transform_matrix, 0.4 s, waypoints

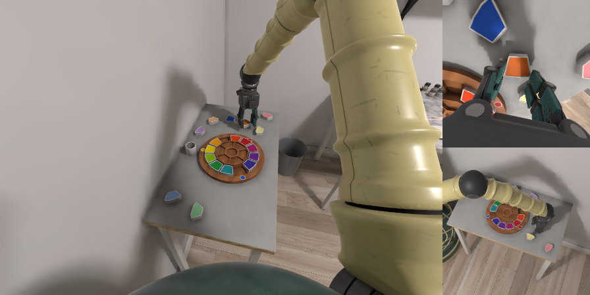R 809 -373 40, -10 1 -99, -7 -100 0, 48. Base. Camera 129 -26 608, 68 -22 -70, -30 -95 0
matrix: 0.992 -0.073 -0.104 0.809 -0.072 -0.997 0.006 -0.373 -0.105 0.002 -0.995 0.040; gripper: 0.048
base: 0.000 0.000 0.000

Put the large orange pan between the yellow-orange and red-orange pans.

matrix: 0.979 0.173 -0.110 0.805 0.172 -0.985 -0.022 -0.361 -0.112 0.002 -0.994 0.075; gripper: 0.041
